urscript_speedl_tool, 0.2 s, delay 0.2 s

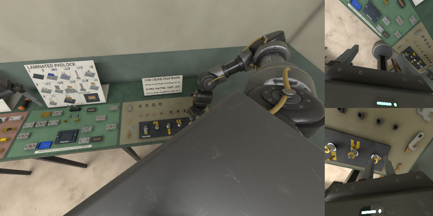R 198 670 357, 0 100 0, 82 1 57, 28. L -477 338 203, 0 100 0, 81 0 58, 110. Head -36 58. Camera 745, 0 85 53, 100 0 0

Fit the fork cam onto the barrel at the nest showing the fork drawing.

speedl(in_tool([0.136, 0.080, -0.002, -0.03, 0.00, 2.00]), a=5) # right
rq_move(189) # right
speedl(in_tool([0.000, 0.000, 0.000, 0.00, 0.00, 0.00]), a=5) # left
rq_move(0) # left
set_head([0.00, 0.00])
